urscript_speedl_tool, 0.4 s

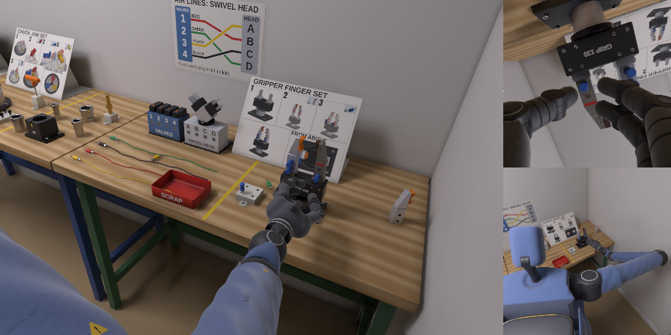R 166 536 720, 41 13 90, -82 -37 43, 21, tips 0 -22 177, 15 21 178, -15 21 178. Base. Camera 673, 3 54 84, 100 -5 0

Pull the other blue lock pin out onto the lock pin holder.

speedl(in_tool([-0.018, -0.029, 0.069, -0.11, -0.24, -0.06]), a=5)
rq_move(220)
set_thumb([0.000, 0.000, 0.000])
set_index([0.000, 0.000, 0.000])
set_middle([0.000, 0.000, 0.000])
set_base([0.000, 0.000, 0.000])
